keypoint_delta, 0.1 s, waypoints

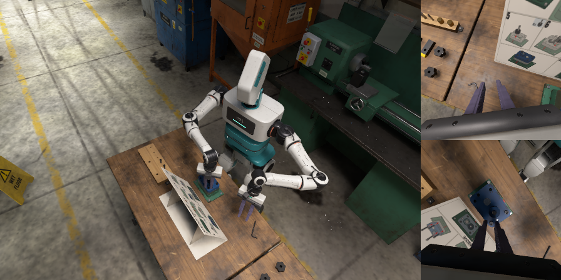R 45 1320 835, 0 100 0, 98 0 -20, 21. L 224 1311 650, -17 94 -29, -86 0 52, 32. Base. Camera 2310, 3 75 66, 100 -4 0

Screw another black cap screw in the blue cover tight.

R500508500499500488501500512 L501500500498500501497501500 B500500500
